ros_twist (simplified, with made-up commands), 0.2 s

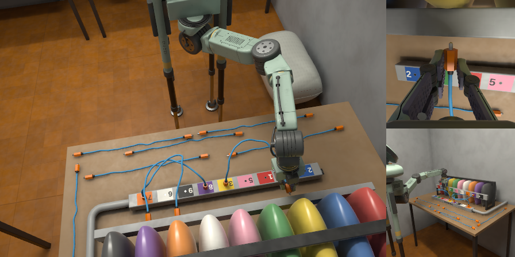R 884 189 148, 10 16 -98, 1 -99 -16, 16. Base. Camera 1200 -120 1078, -53 4 -85, 16 99 -5

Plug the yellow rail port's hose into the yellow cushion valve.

twist: {linear: {x: 0.026, y: 0.000, z: 0.001}, angular: {x: 0.00, y: 0.00, z: 0.00}}
gripper: {position: 0.000}
cmd_vel: {linear: {x: 0.000, y: 0.000}, angular: {z: 0.00}}
